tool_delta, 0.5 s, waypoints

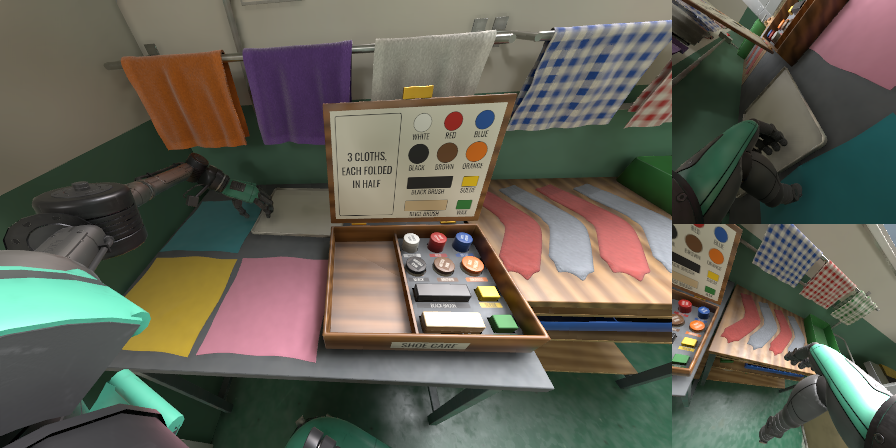R 490 152 60, 0 100 0, 43 0 90, 96, tips 15 -12 123, 21 106 124, 4 106 125, -13 107 122, -28 104 102. L -292 467 575, 6 98 18, -100 5 3, 60, tips 15 -9 125, 21 -84 125, 4 -84 125, -13 -84 122, -28 -87 110. Base. Head 26 35. Camera 491, -4 67 74, 100 6 0

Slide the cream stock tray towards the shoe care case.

R500500500 L491476504500505500501t500500500i500500500m500500500r500500500l500500500 B500500500
